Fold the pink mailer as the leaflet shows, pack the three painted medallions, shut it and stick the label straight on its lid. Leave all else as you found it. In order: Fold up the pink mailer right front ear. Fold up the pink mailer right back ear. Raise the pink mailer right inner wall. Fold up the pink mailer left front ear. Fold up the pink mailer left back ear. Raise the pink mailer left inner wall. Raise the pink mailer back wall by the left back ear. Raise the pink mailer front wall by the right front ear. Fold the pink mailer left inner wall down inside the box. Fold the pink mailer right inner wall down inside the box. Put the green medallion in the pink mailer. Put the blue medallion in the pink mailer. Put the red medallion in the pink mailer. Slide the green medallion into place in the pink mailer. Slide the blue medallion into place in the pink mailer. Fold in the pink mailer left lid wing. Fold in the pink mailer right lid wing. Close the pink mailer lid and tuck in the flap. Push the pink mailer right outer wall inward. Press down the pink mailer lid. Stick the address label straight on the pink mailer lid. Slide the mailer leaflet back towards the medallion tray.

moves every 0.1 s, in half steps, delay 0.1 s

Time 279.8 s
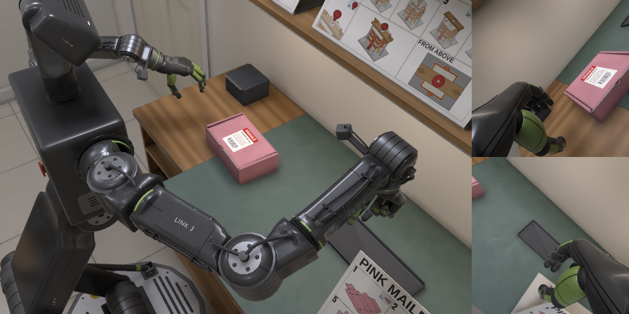C546 R565699391462591481569541560030t515525624i524569625m506570625r490540566l478539560e506668349 L463733541525597504404526486059t515490624i521416626m504417626r487416622l473414609e355702560

R560506413493516501500e516494522
R545506432495512502500e515492522
R518500469496506500500
hold
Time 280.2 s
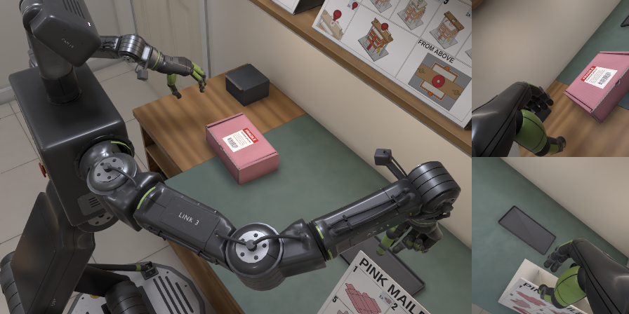C546 R574700377459589482573544553030t515525624i524569625m506570625r490540566l478539560e508667353 L463733541526597504404526486059t515490624i521416626m504417626r487416622l473414609e355702560

hold
hold
hold
R499498502
R500498504
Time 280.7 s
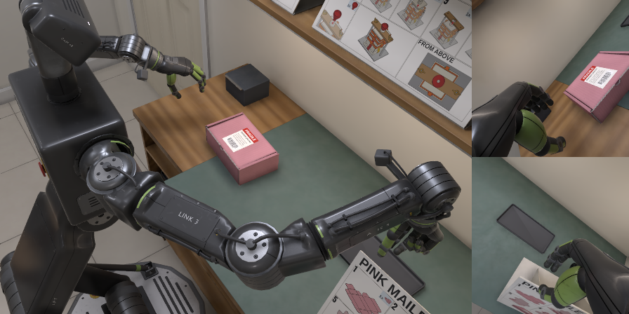C546 R574700377459589481573544552030t515525624i524569625m506570625r490540566l478539560e508667353 L463733541526597504404526486059t515490624i521416626m504417626r487416622l473414609e355702560

R498496504
hold
hold
hold
